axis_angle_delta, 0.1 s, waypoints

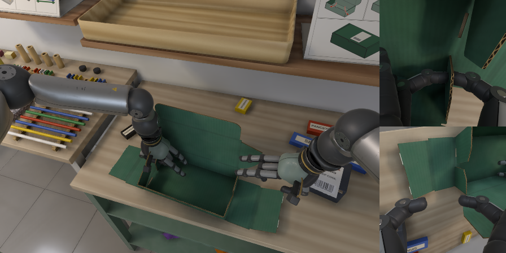R 516 -275 144, 2 38 -93, 2 93 38, 43, tips 0 -31 129, 23 102 129, 0 30 131, -23 102 129. L 547 88 26, 7 -1 -100, -10 99 -2, 0, tips 0 18 126, 23 -86 142, 0 1 126, -23 -81 144. Base. Camera 142 -216 763, 61 27 -75, 35 -93 -6

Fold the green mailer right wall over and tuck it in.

right position: 0.1 0.0 -0.1; rotation: 0.99 -0.06 0.09 0.5; gripper: 4.3; thumb: 0.0 0.0 0.0; index: 0.0 0.0 0.0; middle: 0.0 0.0 0.1; ring: 0.0 0.0 0.0
left position: -0.1 0.2 -0.9; rotation: 0.02 0.93 -0.36 0.6; thumb: 0.0 -1.3 -0.5; index: 0.0 -0.2 -0.1; middle: 0.0 1.9 -1.3; ring: 0.0 0.0 0.0
base: 0.0 0.1 0.1
